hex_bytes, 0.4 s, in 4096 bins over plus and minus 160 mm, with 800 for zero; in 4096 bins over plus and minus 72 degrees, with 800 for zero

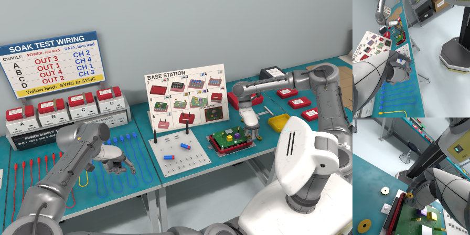R 340 945 974, -2 100 0, 27 0 -96, 14, tips 16 35 134, 26 65 135, 6 66 135, -11 47 60. L -224 767 598, -12 99 -8, -80 -14 -59, 0, tips 27 -85 102, 31 -119 131, 6 -44 70, -11 -41 63. Base. Camera 998, -1 65 76, 100 1 0

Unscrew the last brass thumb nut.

7F97FA7FE7FE8044F8FF7800800800800800800800800800800800800801804801800800800FFF800800800800800800800800800800800800800800800
